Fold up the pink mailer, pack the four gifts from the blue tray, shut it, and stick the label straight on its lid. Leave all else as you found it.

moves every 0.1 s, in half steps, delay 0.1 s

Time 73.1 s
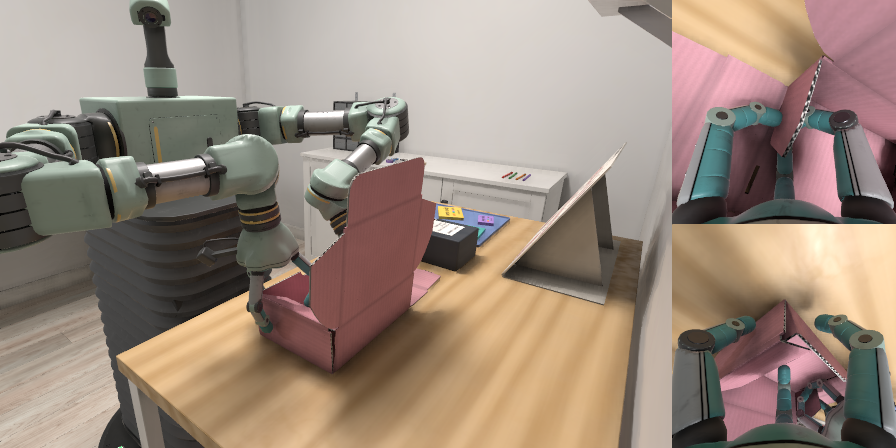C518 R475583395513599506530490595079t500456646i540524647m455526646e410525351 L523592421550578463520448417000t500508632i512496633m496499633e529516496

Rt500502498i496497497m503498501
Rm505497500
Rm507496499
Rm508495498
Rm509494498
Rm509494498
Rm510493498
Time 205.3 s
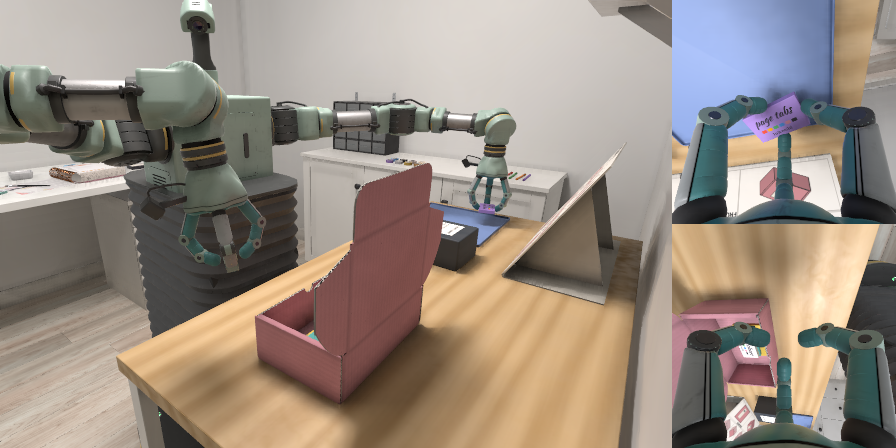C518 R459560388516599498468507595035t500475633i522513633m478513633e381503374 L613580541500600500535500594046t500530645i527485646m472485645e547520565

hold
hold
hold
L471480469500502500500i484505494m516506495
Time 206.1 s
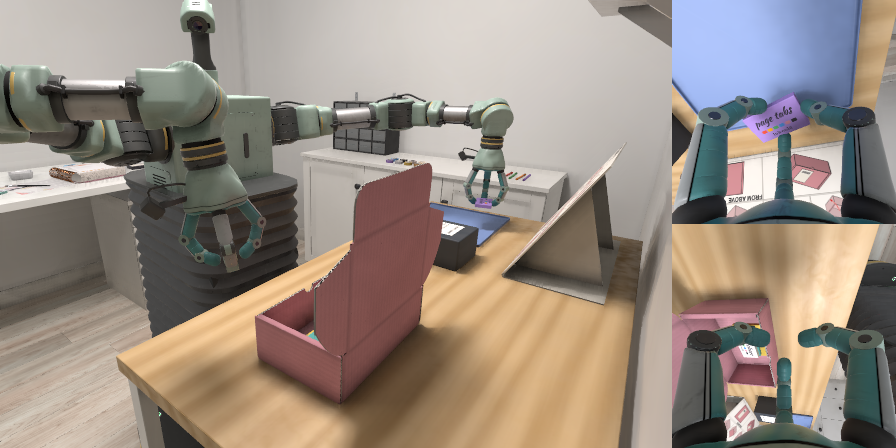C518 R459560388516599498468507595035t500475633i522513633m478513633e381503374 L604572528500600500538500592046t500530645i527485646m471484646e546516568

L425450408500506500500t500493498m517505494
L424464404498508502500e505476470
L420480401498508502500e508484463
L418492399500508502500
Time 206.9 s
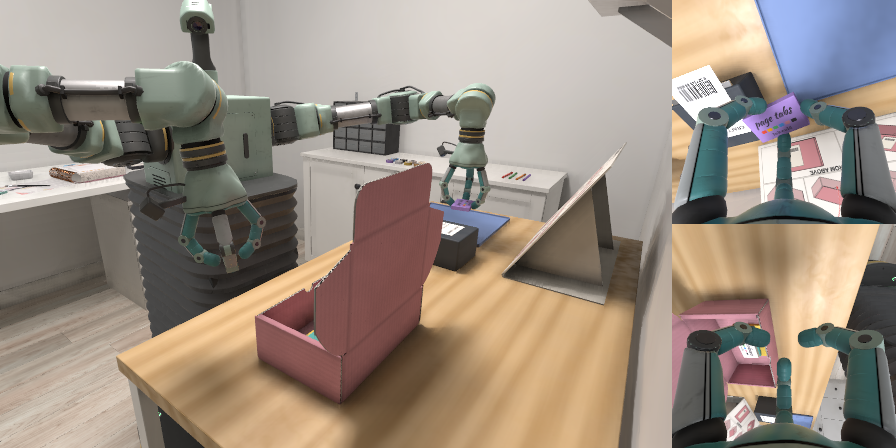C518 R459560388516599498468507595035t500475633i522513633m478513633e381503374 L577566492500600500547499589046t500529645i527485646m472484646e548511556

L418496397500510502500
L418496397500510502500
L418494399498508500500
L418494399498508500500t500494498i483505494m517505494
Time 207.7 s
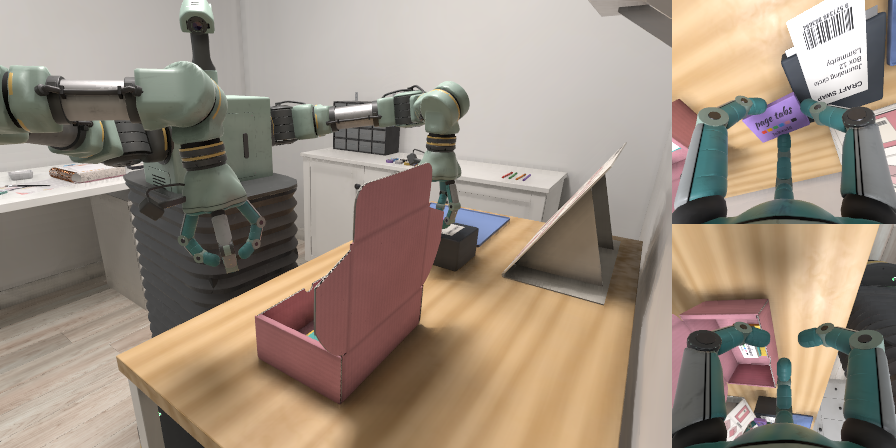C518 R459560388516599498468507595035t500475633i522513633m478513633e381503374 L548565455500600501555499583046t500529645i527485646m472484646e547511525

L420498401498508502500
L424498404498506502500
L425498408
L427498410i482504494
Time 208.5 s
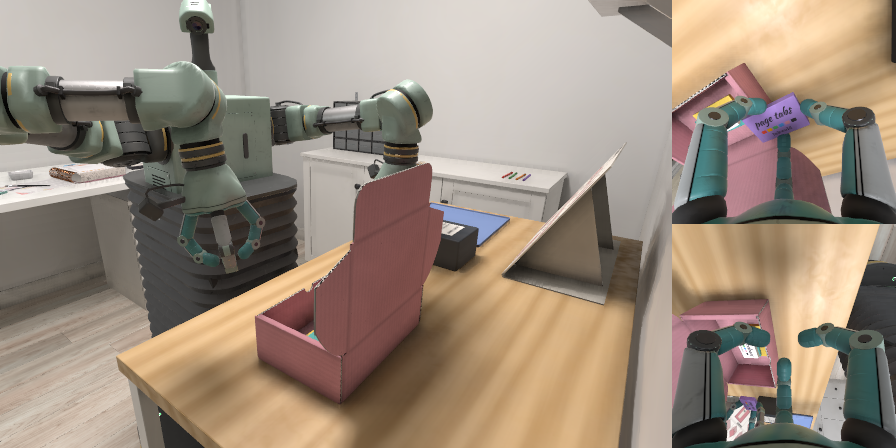C518 R459560388516599498468507595035t500475633i522513633m478513633e381503374 L524565422499600500559500581046t500529645i527484646m472484646e535511494

L427500410
L427500412
L429500414
L438508421
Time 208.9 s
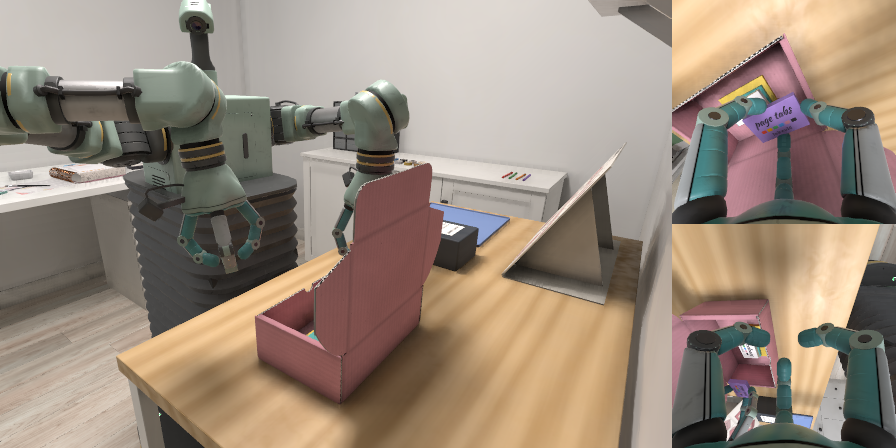C518 R459560387516599498468507595035t500475633i522513633m478513633e381503374 L511566405499600501559500581046t500530645i527484646m472484646e521511477

L447524432
L462562456
L478590476
L493592493
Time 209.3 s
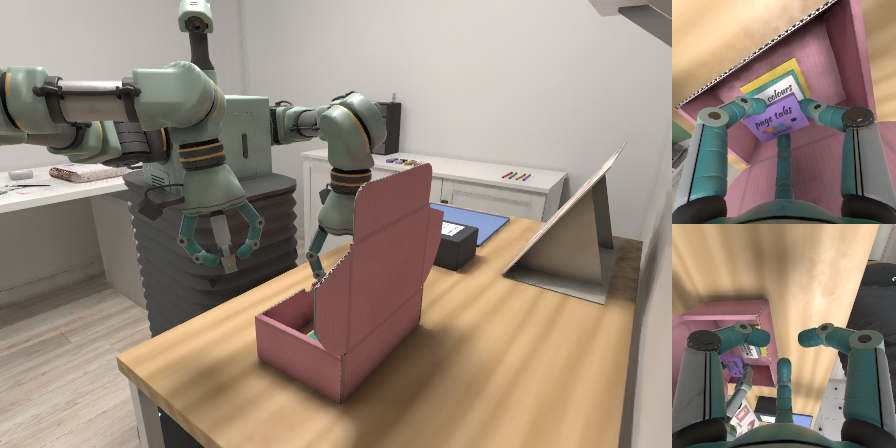C518 R458560387516599498468507595035t500475633i522513633m478513633e381503374 L502572393499600500559500581046t500530645i527484646m472484646e505514465

L498568500t500496499i487504496m513504496
L498536504t500499500i495501499m505501499
Lt500501500i501500500m499500500
Lt500502500i502499500m498499500
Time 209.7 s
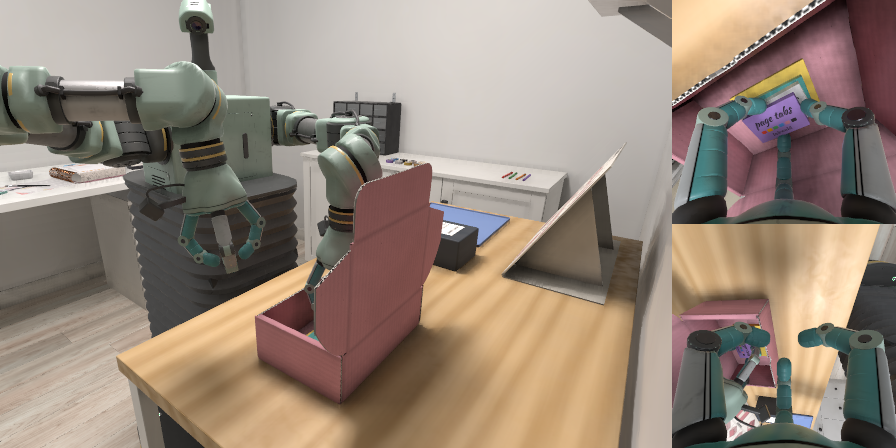C518 R459560388516599498468507595035t500475633i522513633m478513633e381503374 L502584392499600500559500581047t500530645i527484646m471483646e504522464

Lt500504500i503498500m498498500
Lt500505500i504498500m497498500
Lt500505501i503498500m498498500
L499502506500500500500t500506501m499499500
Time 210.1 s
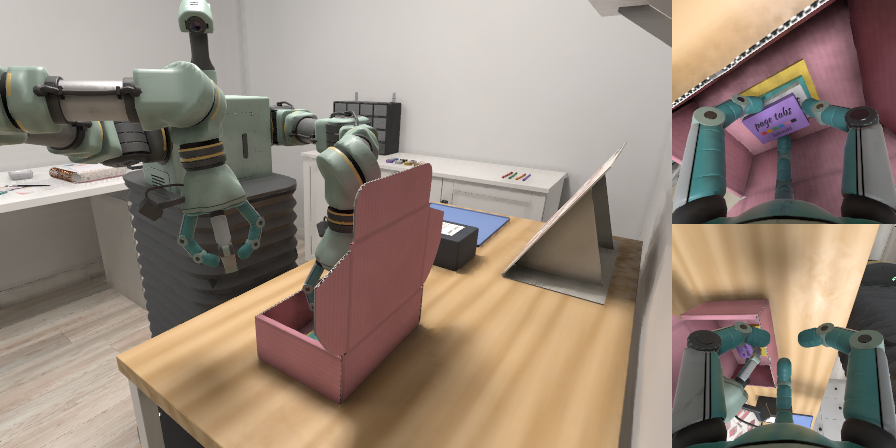C518 R459560387516599498468507595035t500475633i522513633m478513633e381503374 L502584392500600500559500581054t500532644i531482646m467481646e504523463

L499498506
L499482506t500506502m501500500
L501460506t500506502
L503424506
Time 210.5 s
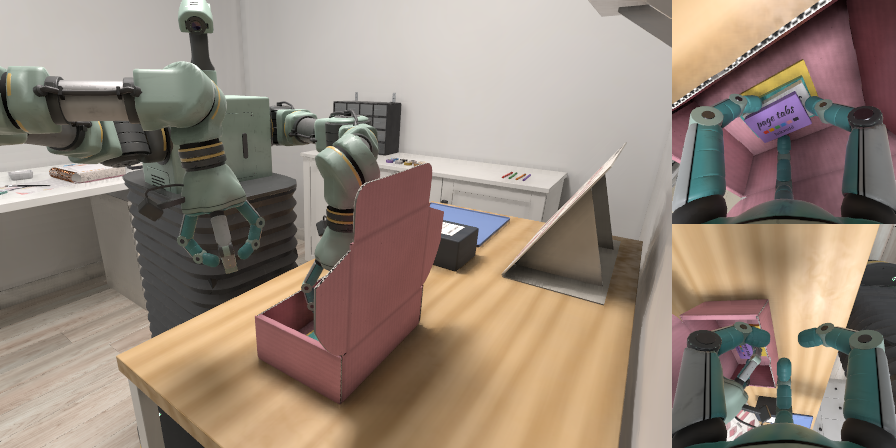C518 R459560387516599498468507595035t500475633i522513633m478513633e381503374 L502583393500600500559500581058t500537646i532482646m467481646e504522463

L503396514t500501500i501499500m499500500
L502386540i502499500
L501396568500504500500t500504501i505497501m495498501
L508430581498516498500
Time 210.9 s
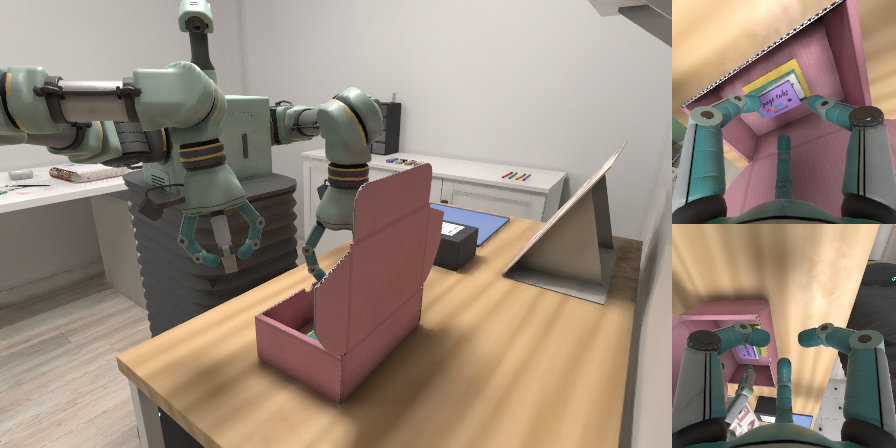C518 R458560387516599498468507595035t500475633i522513633m478513633e381503374 L502566396500600500559500581061t500538646i533481646m467481646e506512465

L512462578498528498500
L513486568496538496500t500502500
L513494564496542496500m499499500
L513494564496542496500e551502550
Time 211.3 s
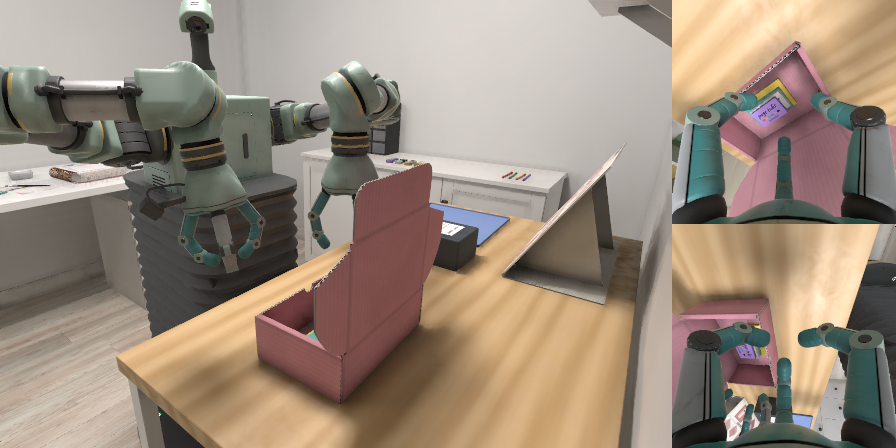C518 R459560388516599498468507595035t500475633i522513633m478513633e381503374 L504559410502600497574500567069t500543647i537479647m463479647e522505480

L515492564496542496500
L515492564496542496500
L515494564497542494500
L515494564497542494500
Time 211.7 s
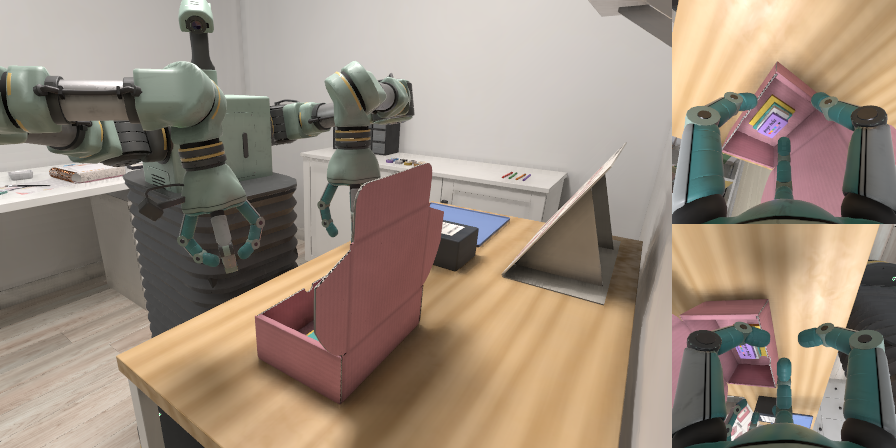C518 R459560388516599498468507595035t500475633i522513633m478513633e381503374 L507558420504600494587499548070t500543647i537479647m463479647e529505487

L515494564496542496500
L515492564496542496500
L514492562496542496500
L514492562496542496500
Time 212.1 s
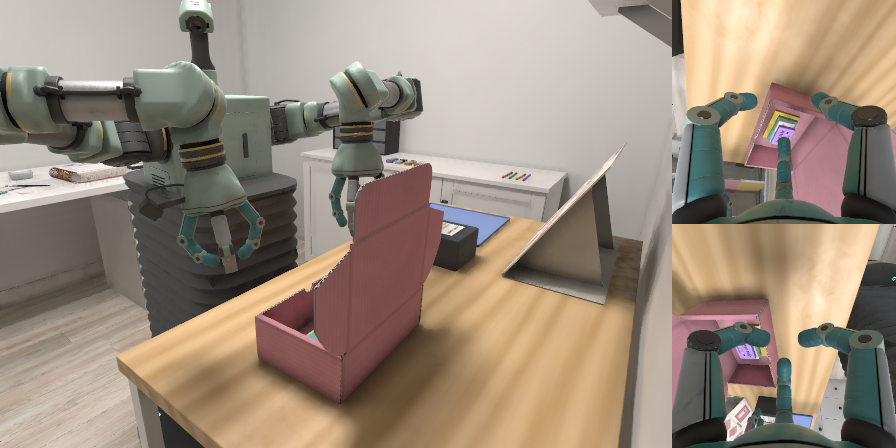C518 R459560388516599498468507595035t500475633i522513633m478513633e381503374 L510557432506599490598496521070t500543647i537479647m463479647e537503501

L515494564496542496500
L515494564494542495500
L516494560494538495500
L510494541496526496500
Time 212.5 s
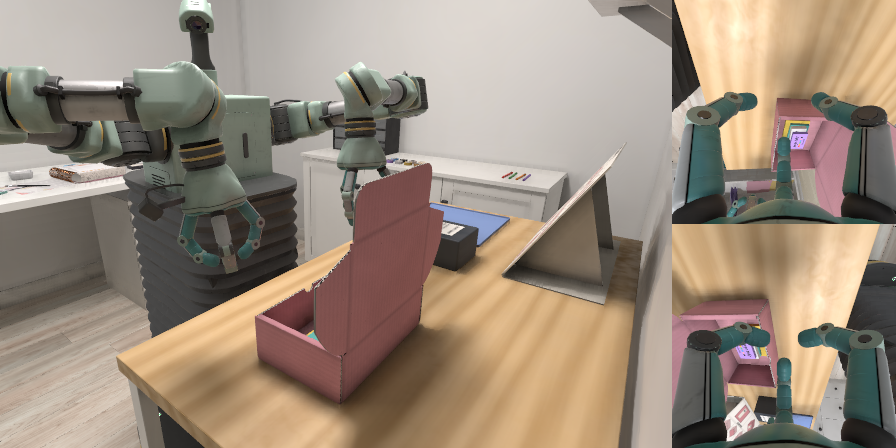C518 R459560388516599498468507595035t500475633i522513633m478513633e381503374 L512557442506599485600493496070t500543647i537479647m463479647e542503513

hold
hold
hold
hold
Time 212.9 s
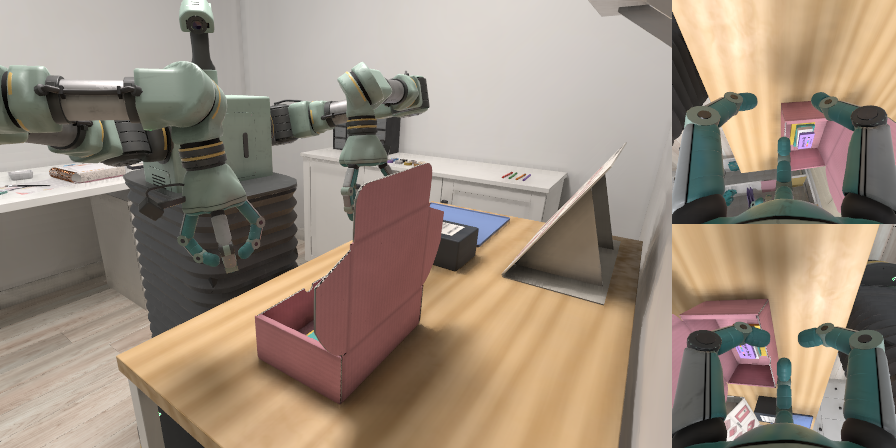C518 R459560388516599498468507595035t500475633i522513633m478513633e381503374 L513556445506599484599492490070t500543647i537479647m463479647e543503515

L500498504
R502496504
hold
R502496504
hold
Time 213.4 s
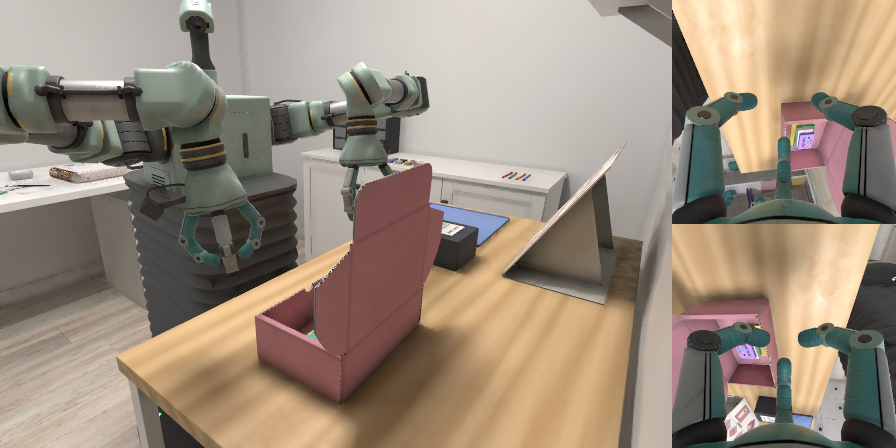C518 R459560388516599498468507595035t500475633i522513633m478513633e381503374 L513556445506599485599492490070t500543647i537479647m463479647e543503515

hold
Lt500502500i502499500m498499500
Lt500511502i510494502m490494502
Lt500522503i522487503m478487503
Lt500532500i529483500m472483500
Lt500525498i525486497m476486497
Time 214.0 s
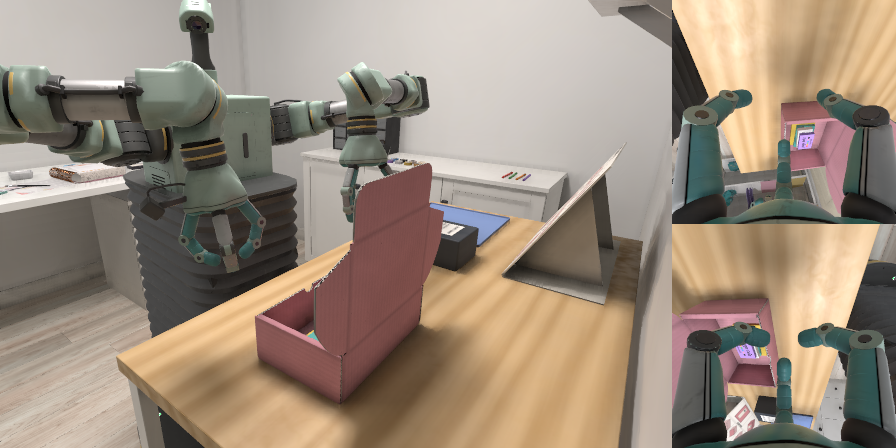C518 R459560388516599498468507595035t500475633i522513633m478513633e381503374 L513557445506599485599492490104t500559650i551470650m448470650e543503515

Lt500516497i515492497
Lt500509498
Lt500505499
Lt500501500
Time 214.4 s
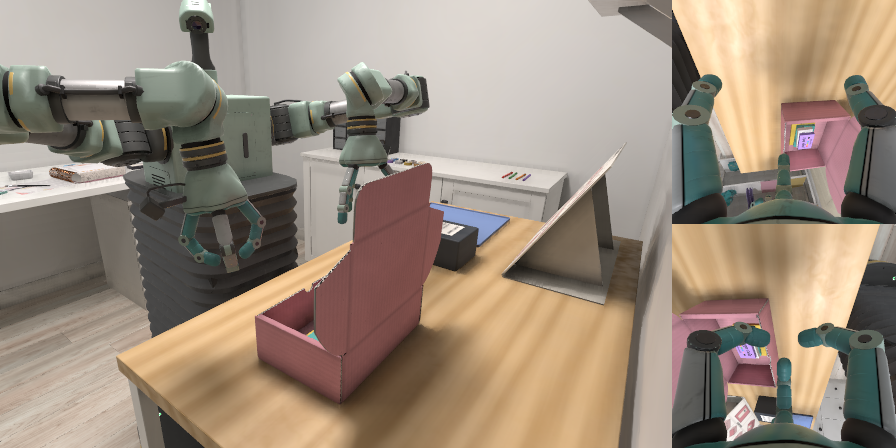C518 R459560388516599498468507595035t500475633i522513633m478513633e381503374 L513557445506599485599492490142t500581647i571459647m430459647e543503515

Lt500499500
R500494502 L500494502
R500482502e504488498 L500482502e500488498
R500466502e504470498 L500466502e500470498
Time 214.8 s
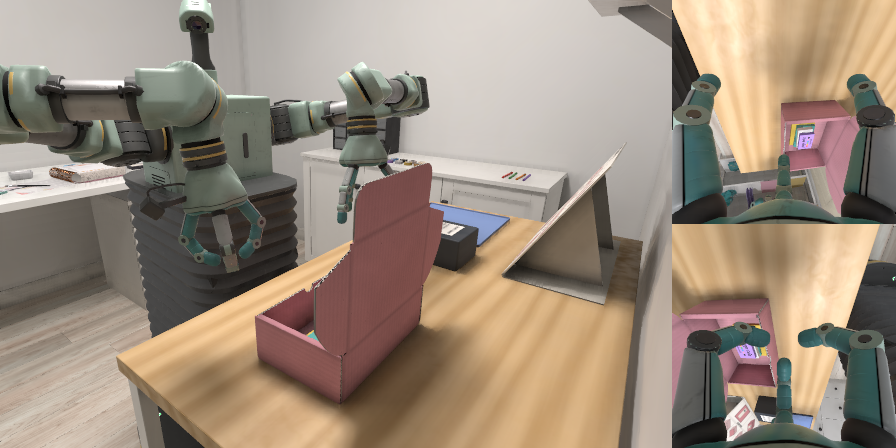C518 R459559388516599498468507595035t500475633i522513633m478513633e381502374 L513556445506599485599492490142t500582647i571459647m429459646e543502515

R500448504e504452500 L498448502500502500500e500452498
R498436504e502446500 L498436504e498446498
R498436504e504446500 L498436504e498446498
R500440502e504448500 L500440504e498448498
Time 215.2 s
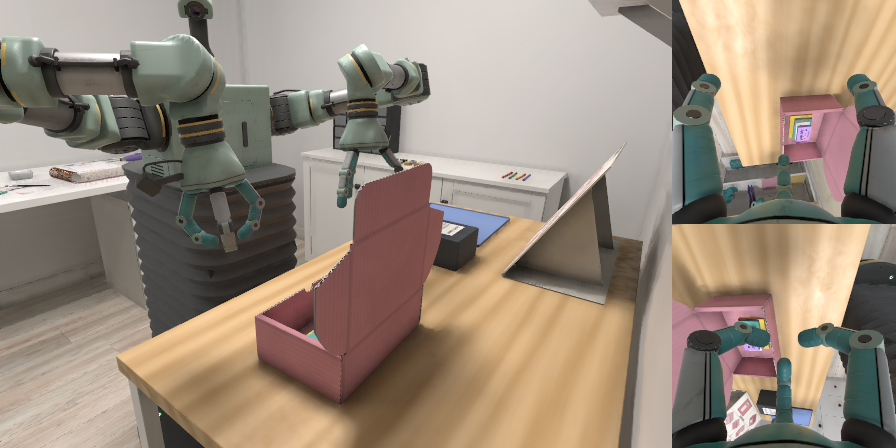C518 R459551388516599498468507595035t500475633i522513633m478513633e381496374 L513547445506599485599492489142t500582647i571459647m429459646e543495515

R500450502e504454498 L500452502e500454498
R500450502e504454498 L500452502e500454498
R500448504e504452498 L500450502e500454498
R500448504e504450500 L500448504e500452498
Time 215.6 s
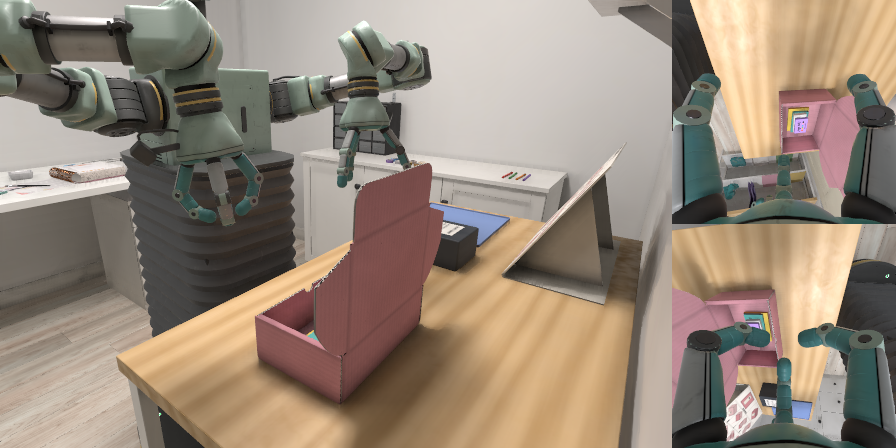C518 R459542388516599498468507595035t500475633i522513633m478513633e381487374 L513538445506599485599492489142t500582647i571459647m429459646e543486515

R500458504e504456498 L500458504e502460498
R500474504e504472498 L500474504e502474496
Re504486498
R500498502
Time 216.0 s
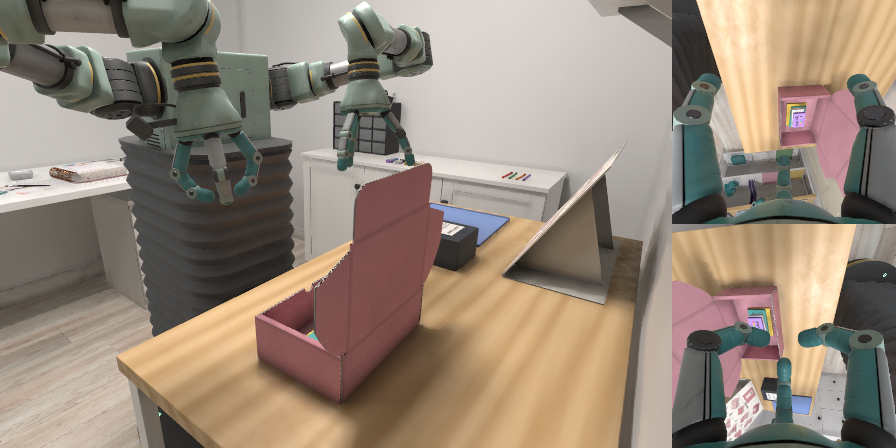C518 R459535388516599498468507595035t500475633i522513633m478513633e381478374 L513532445506599485599492489142t500582647i571459647m429459646e543478515

hold
hold
hold
hold
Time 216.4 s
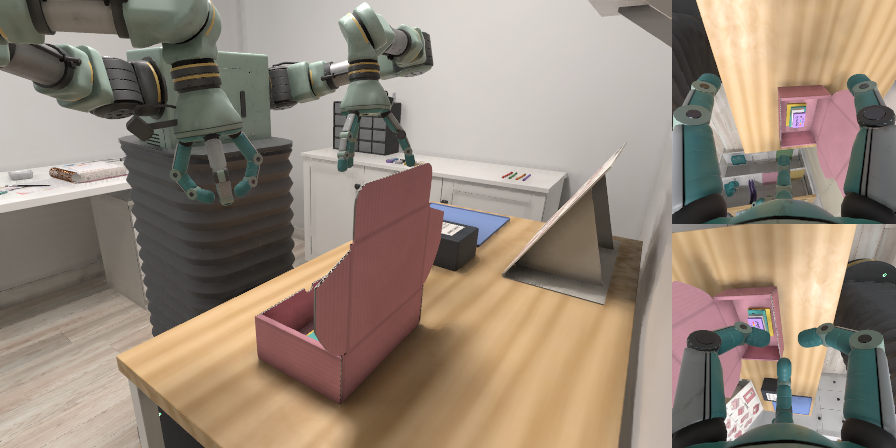C518 R459535388516599498468507595035t500475633i522513633m478513633e381478374 L513532445506599485599492489142t500582647i571459647m429459646e543478515

B501494502
B503483506
B505469511
B507457515
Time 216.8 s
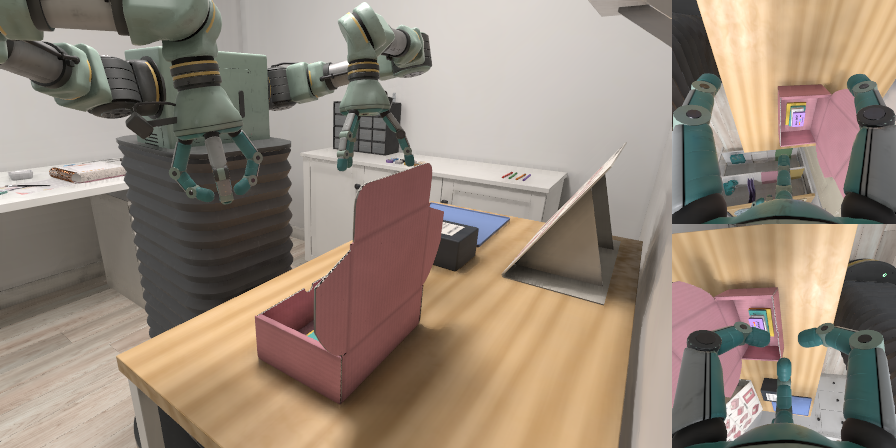C518 R459535386515599497467508594035t500475633i522513633m478513633e380478371 L512532444506599484599493491142t500582647i571459647m429459646e541478514

B509448519
B510443520
B510443520
B509448518
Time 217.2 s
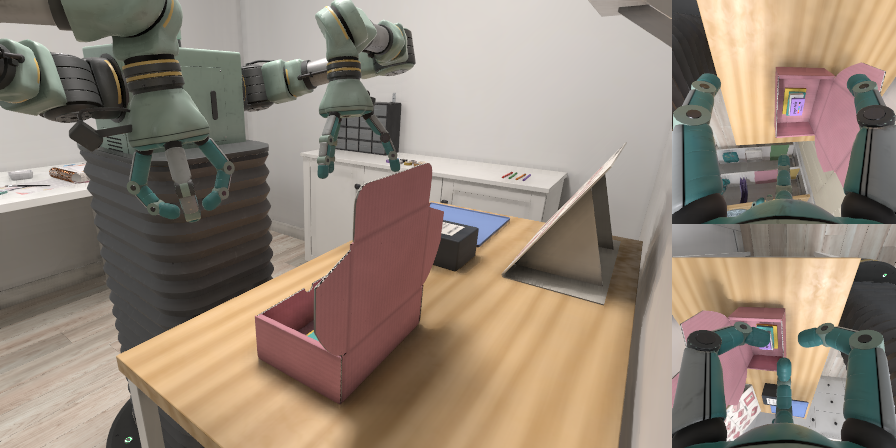C518 R452536366516599499462507592035t500475633i522513633m478513633e375478347 L501532426507599485600492496142t500582647i571459647m429459646e527478500

B508458516
B505470511
B503483506
hold
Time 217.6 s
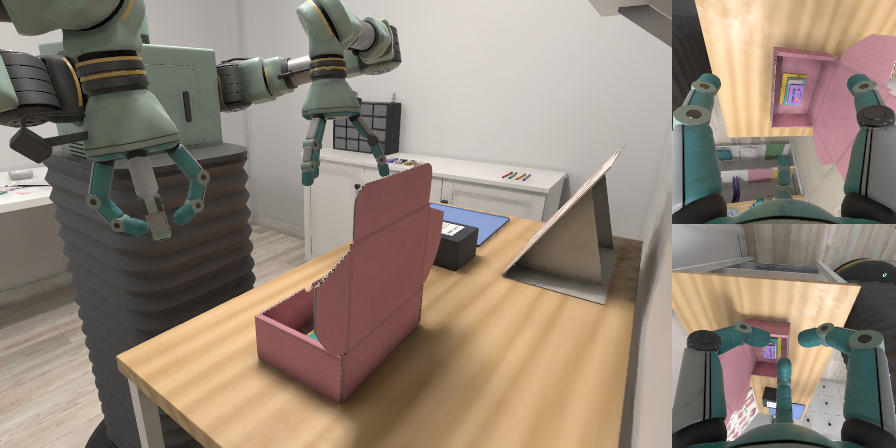C518 R449536356516599500459507591035t500475633i522513633m478513633e374478335 L497532418508599486600492500142t500582647i571459647m429459646e520478493

hold
hold
hold
hold
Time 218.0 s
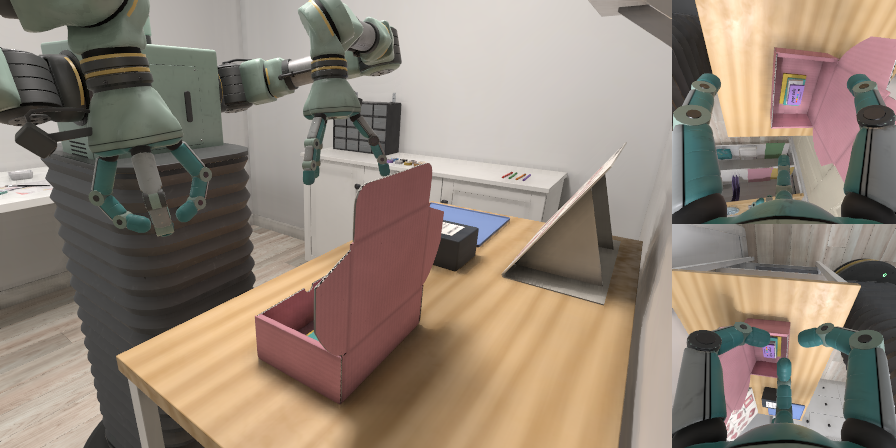C518 R450535357516599499458507591035t500475633i522513633m478513633e373478335 L498532419507599485600493500142t500582647i571459647m429459646e520478492

hold
hold
hold
hold
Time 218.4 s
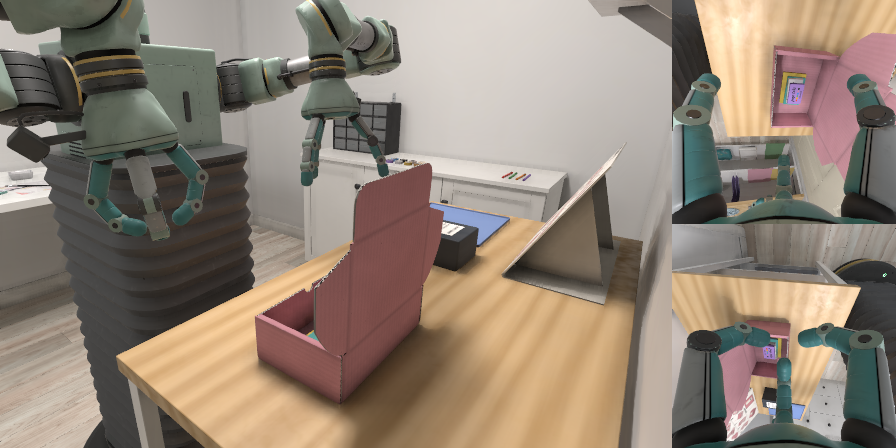C518 R449535356516599500459507591035t500475633i522513633m478513633e373478334 L497532418508599486600492500142t500582647i571459647m429459646e520478492

R539474514501520490500 L531478507490486499500t500495500i495502500m505503500
R576450522504540480500 L562460506480470498500t500488500i489506500m511506500
R608432529507554473500 L590446509472458499500t500488500m510506500
R613428532507558471500 L593446512470456499500t500490500i491505500m510506500
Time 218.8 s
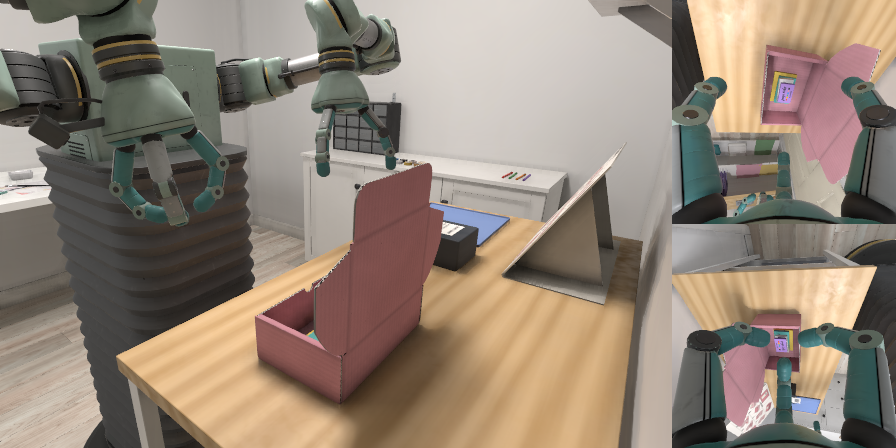C518 R460529359525597498477508597035t500475633i522513633m478513633e380476336 L506526419511597478599492515127t500571647i562464647m439464647e521478499

R613428532507558471500 L593444512470456499500t500494500i491505500m510506500
R610430530507556473500 L588444505472460497500t500495500i490506500m510506500
R601444517504538480500 L569452479480472498500t500495500i491506500m510506500
R592458502 L552462449t500494500i491506500m510506500
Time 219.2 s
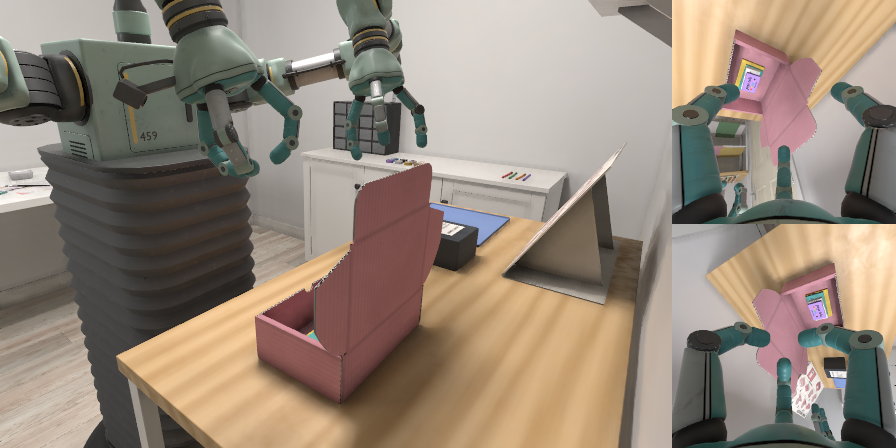C518 R481517364538592491511505599035t500475633i522513633m478513633e395472340 L522517419519592465592496539105t500564647i551470647m450471647e522478507

R586470489 L536470427t500493500i490506500m510506500
R582476484 L533474419t500492500i490505500m510506498
R574488486 L528486426500500498500t500491500i490505497m510506494
R563500491 L524500440t500491500i490506492m510506490
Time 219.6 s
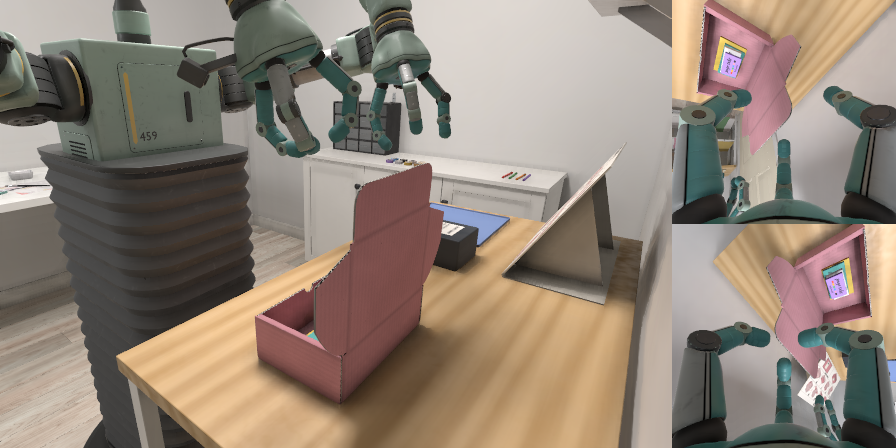C518 R496513361539592491513504599035t500475633i522513633m478513633e407470346 L529513406519592465591497540080t500554647i540477646m463479645e520476495

R539504496 L516506465t500491500i490506489m511506488
Lt500490497i490506489m510506492
Lt500488492i490506493m509505496
Lt500488488i492504496m503501498
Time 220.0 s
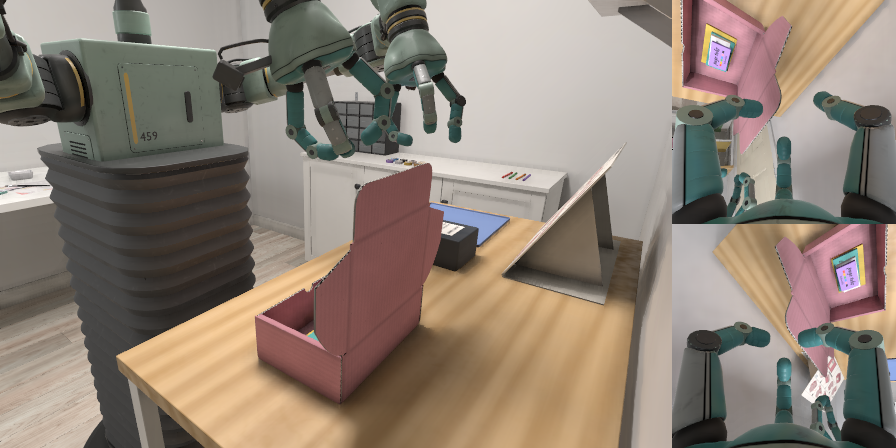C518 R502514361539592491513505599035t500475633i522513633m478513633e411471348 L532514401520592465591496541052t500541644i527485634m475486634e519476490

Lt500488489i498501499m503502499
Lt500490493i498501499
Lt500492497
R500498502500502500500 Lt500498501i496502498m503502498
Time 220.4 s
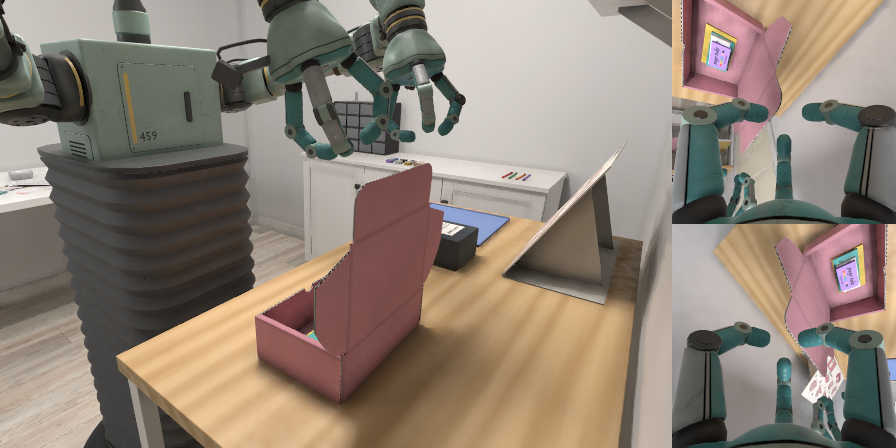C518 R501514361539592491513505599035t500475633i522513633m478513633e411471348 L531514401520592465591496541037t500528633i523487633m478487632e519476490

Lt500498500i487507493m512507493
Lt500502499i500500501m500500501
Lt500495498i500500501m500500501
R500504500 L498504498t500498500i506497504m494496504
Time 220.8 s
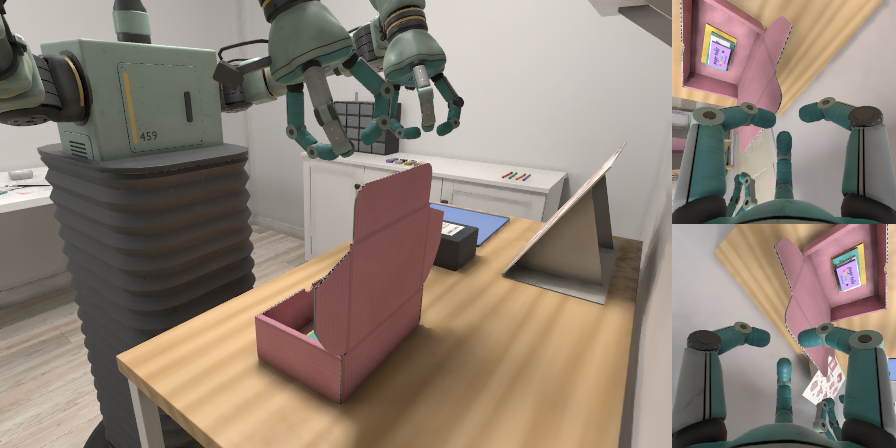C518 R502514361539592490514505599035t500475633i522513633m478513633e411471348 L531514401520592465591496541030t500527632i518489631m482490631e519476491

R504518496 L501516490
R509530495502500502500 L502528484502500500500
R511536493502502502500 L504534480
R513540493 L504538482502498500500
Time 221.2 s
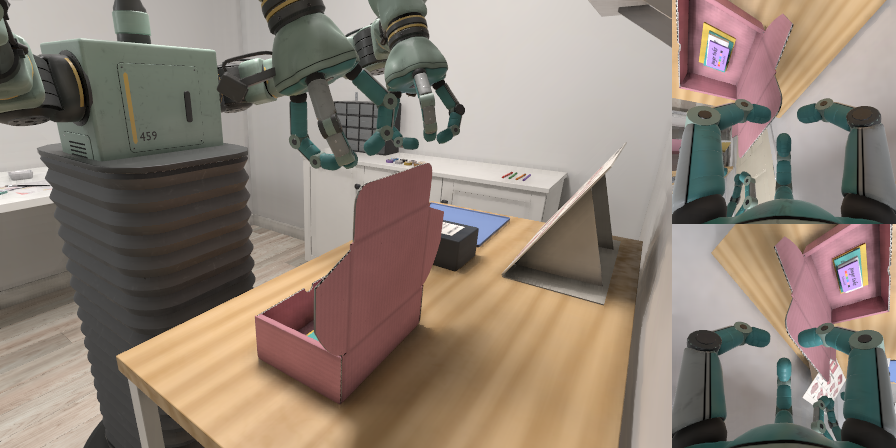C518 R503517360538592491513504599035t500475633i522513633m478513633e412473348 L532518399520592466591496541033t500525633i521488633m479488633e519478489

R511544495 L503542486
R510546497 L503546490
R510548501 L503548490
R508538501500494496500 L501540494496508502500
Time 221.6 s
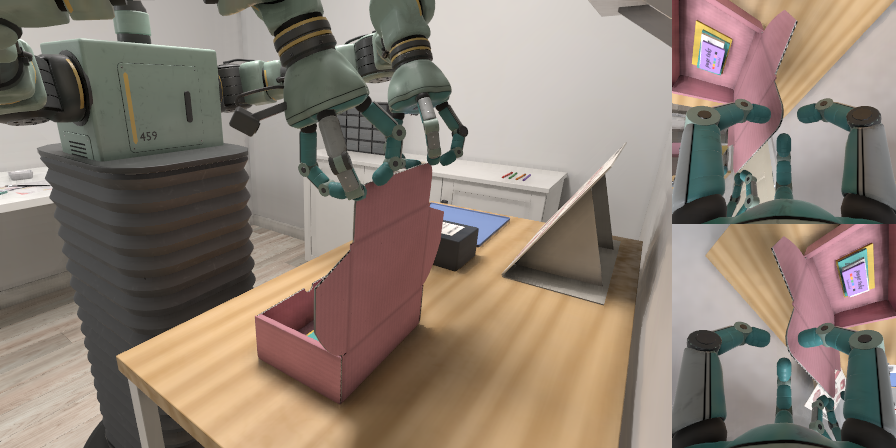C518 R505526359538592491514504599035t500475633i522513633m478513633e414477348 L533526396520592466591496541034t500525633i521488633m479487633e519482486

R504522504503482490500 L498522496490520501500
R500504504505470486500 L496506500486530503500
R497498506506466485500 L494496499484534502500
R497496508508464483500 L492496499482536502500
